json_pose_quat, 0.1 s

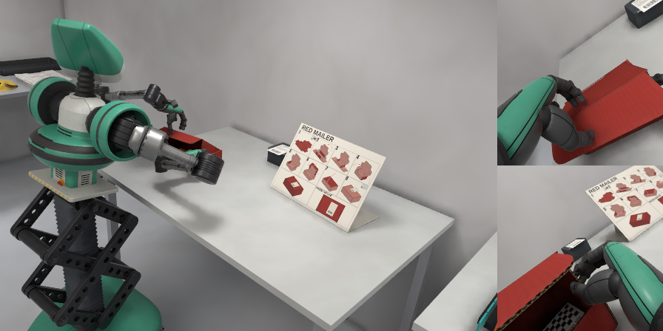R 517 -123 98, 90 33 -28, 41 -87 27, 0, tips 16 38 124, 23 54 125, 7 50 125, -10 43 56, -22 42 51. L 484 8 178, 12 1 -99, -99 -9 -12, 48, tips 15 -15 124, 23 -78 125, 6 -78 125, -10 -40 66, -21 -39 59. Base. Camera -749 -1347 858, 72 55 -42, 63 -77 6
{"right": {"position": [0.517, -0.123, 0.098], "rotation": [0.019, -0.760, -0.254, -0.598], "gripper": 0.000, "thumb": [0.016, 0.038, 0.124], "index": [0.023, 0.054, 0.125], "middle": [0.007, 0.050, 0.125], "ring": [-0.010, 0.043, 0.056], "little": [-0.022, 0.042, 0.051]}, "left": {"position": [0.484, 0.008, 0.178], "rotation": [0.042, -0.736, 0.675, -0.042], "gripper": 0.048, "thumb": [0.015, -0.015, 0.124], "index": [0.023, -0.078, 0.125], "middle": [0.006, -0.078, 0.125], "ring": [-0.010, -0.040, 0.066], "little": [-0.021, -0.039, 0.059]}, "base": [0.000, 0.000, 0.000]}

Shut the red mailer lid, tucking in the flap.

{"right": {"position": [0.518, -0.122, 0.098], "rotation": [0.020, -0.759, -0.256, -0.598], "thumb": [0.009, 0.057, 0.115], "index": [0.023, 0.047, 0.123], "middle": [0.006, 0.043, 0.122], "little": [-0.021, 0.041, 0.052]}, "left": {"position": [0.484, 0.007, 0.165], "rotation": [0.066, -0.734, 0.673, -0.068], "thumb": [0.015, -0.016, 0.124], "middle": [0.006, -0.079, 0.125]}}
